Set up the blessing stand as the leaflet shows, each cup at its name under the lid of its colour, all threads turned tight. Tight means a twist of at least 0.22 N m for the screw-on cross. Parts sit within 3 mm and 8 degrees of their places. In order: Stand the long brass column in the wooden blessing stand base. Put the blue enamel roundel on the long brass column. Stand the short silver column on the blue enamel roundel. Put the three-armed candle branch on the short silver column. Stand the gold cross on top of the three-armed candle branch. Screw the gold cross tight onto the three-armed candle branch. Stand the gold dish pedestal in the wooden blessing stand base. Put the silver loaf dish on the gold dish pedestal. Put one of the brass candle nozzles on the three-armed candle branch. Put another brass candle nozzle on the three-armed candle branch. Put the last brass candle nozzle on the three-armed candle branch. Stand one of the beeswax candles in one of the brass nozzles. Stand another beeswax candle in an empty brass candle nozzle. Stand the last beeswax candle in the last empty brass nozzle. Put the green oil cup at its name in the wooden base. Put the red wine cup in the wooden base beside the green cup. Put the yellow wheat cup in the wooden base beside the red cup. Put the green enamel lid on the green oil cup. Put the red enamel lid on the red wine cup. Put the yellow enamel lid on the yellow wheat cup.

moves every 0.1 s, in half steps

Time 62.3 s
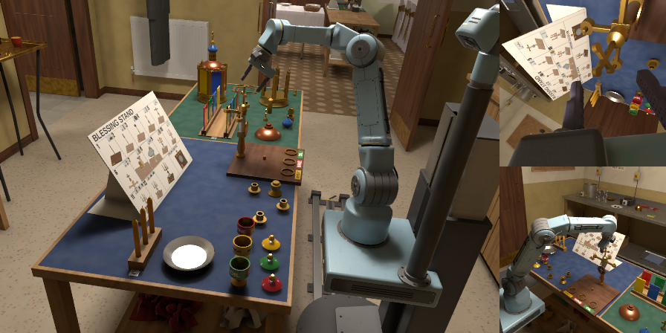C529 R498605592445582484584553488058e589564548

R479516491534458468500
R482522493530458470500
R488530495528456470500
R492536495524452468500
R496540500520454467500
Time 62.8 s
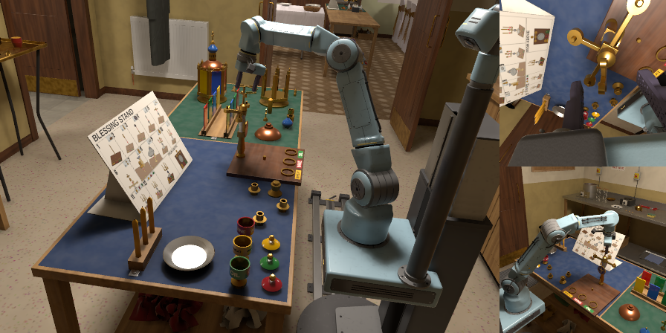C529 R493613590481598494588520543058e574569550

R500540502516458469500
R502536502512466473500
R502528502507476480500e477514509
R502516502505486488500e489510507
R502506500
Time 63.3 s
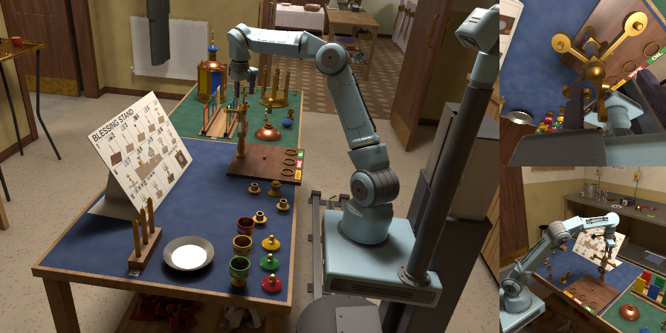C529 R494620590500600501577499564058e566573552

R500502498
R500500500
hold
R501500508
R503500518
R510500529
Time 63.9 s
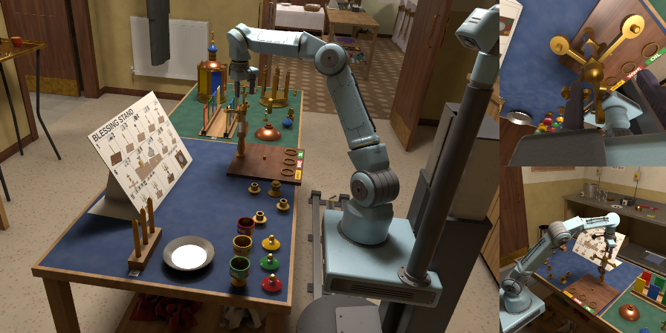C529 R494620592500600501577499564058e566574553

R520500531
R530500526
R537500512
R540500497
R537500480500502500500
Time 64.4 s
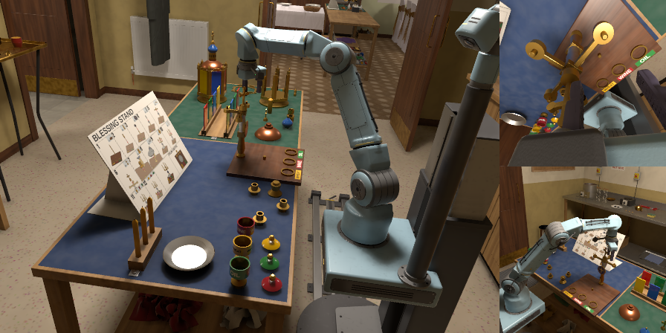C529 R502620596500600501577499564058e571571553

R528500470
R515500461
R495500458
R481500461
R468500472
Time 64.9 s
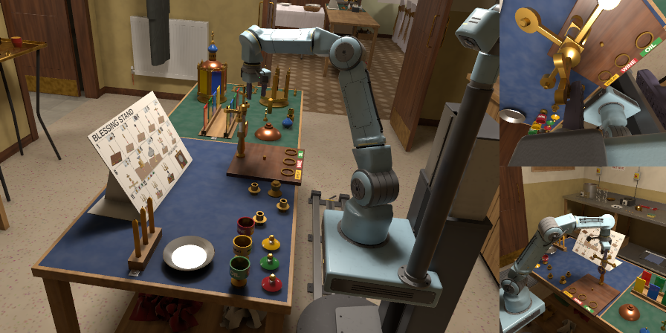C529 R504620587500600501578499563058e575566547

R459500483e475514512
R460500503500502500500
R463500520
R472500532
R487502539
